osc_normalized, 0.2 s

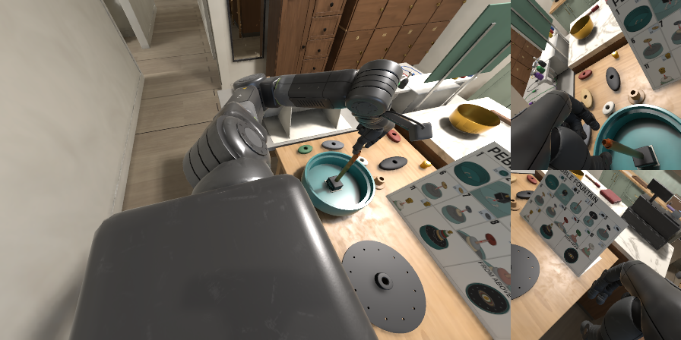R 350 -300 303, -4 13 -99, 94 33 0, 30, tips 15 24 124, 24 69 125, 6 70 125, -10 40 66, -22 40 60. L 389 299 237, 0 0 -100, -97 -23 0, 20, tips 15 -23 124, 15 -71 125, 6 -44 74, -10 -41 66, -21 -39 60. Base. Head 75 56. Camera 9 68 605, 14 54 -83, 96 -26 0

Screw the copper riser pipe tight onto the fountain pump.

[0.000, 0.002, 0.001, 0.000, 0.000, 0.000, 0.37, 0.000, 0.000, 0.000, 0.000, 0.000, 0.000, 0.000, 0.000, 0.000, 0.000, 0.000, 0.000, 0.000, 0.000, 0.000, -0.001, 0.001, -0.107, 0.000, 0.000, 0.000, 0.59, 0.000, 0.000, 0.000, 0.000, 0.000, 0.000, 0.000, 0.000, 0.000, 0.000, 0.000, 0.000, 0.000, 0.000, 0.000, 0.000, 0.000, 0.000, 0.000, 0.000]
